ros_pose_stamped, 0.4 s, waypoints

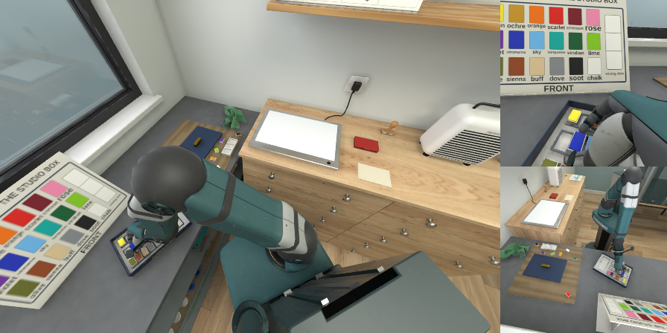R 291 508 25, -24 58 -78, 93 38 0, 20, tips 15 22 124, 15 70 125, 6 44 68. Base. Camera 8 146 710, 54 -22 -81, -37 -93 0
pose: {position: {x: 0.2905, y: 0.5076, z: 0.0253}, orientation: {x: -0.526, y: -0.784, z: -0.184, w: 0.274}}
gripper: {position: 0.0197}
thumb: {thumb_x: 0.0154, thumb_y: 0.0222, thumb_z: 0.1242}
index: {index_x: 0.0149, index_y: 0.0699, index_z: 0.1255}
middle: {middle_x: 0.0063, middle_y: 0.0440, middle_z: 0.0675}
base: {forward: 0.0000, left: 0.0000, turn_left: 0.000}

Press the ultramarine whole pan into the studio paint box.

pose: {position: {x: 0.2867, y: 0.5055, z: 0.0388}, orientation: {x: -0.530, y: -0.786, z: -0.167, w: 0.273}}
gripper: {position: 0.0193}
thumb: {thumb_x: 0.0154, thumb_y: 0.0229, thumb_z: 0.1247}
index: {index_x: 0.0148, index_y: 0.0706, index_z: 0.1255}
middle: {middle_x: 0.0063, middle_y: 0.0439, middle_z: 0.0710}
base: {forward: -0.0003, left: 0.0000, turn_left: -0.001}
